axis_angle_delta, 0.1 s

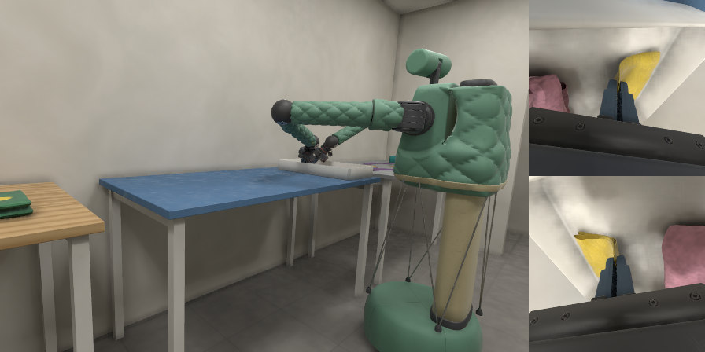R 808 -97 843, 59 24 -77, -80 2 -60, 3. L 810 -5 844, 57 -33 -76, 79 -3 61, 3. Base. Camera -386 1603 1040, 69 -71 -14, -72 -70 4

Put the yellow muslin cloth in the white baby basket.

right position: -0.3 0.0 -0.8; rotation: 0.03 1.00 0.00 1.7; gripper: 0.0
left position: -0.4 0.0 -0.8; rotation: 0.01 1.00 0.01 1.7; gripper: 0.0
base: 0.0 0.0 0.0
